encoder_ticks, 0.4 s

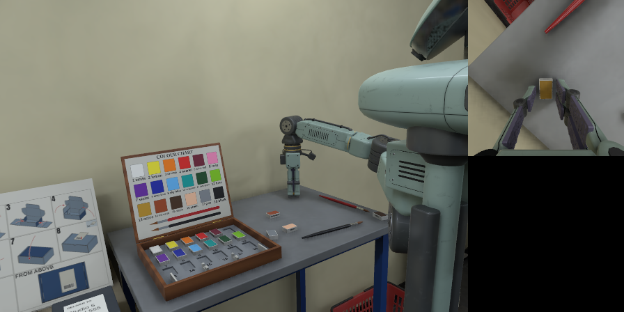R joints 44 99 -82 65 95 -101 -36, 846 -117 34, 0 0 -100, -85 52 0, 36. Torso joints 576. Base. Camera -176 548 422, 90 -38 -20, -40 -92 -6
2544,3176,1118,2786,3128,894,1639,36,576,0,0,2048

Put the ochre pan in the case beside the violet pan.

2547,3175,1104,2792,3134,908,1640,36,576,0,0,2048
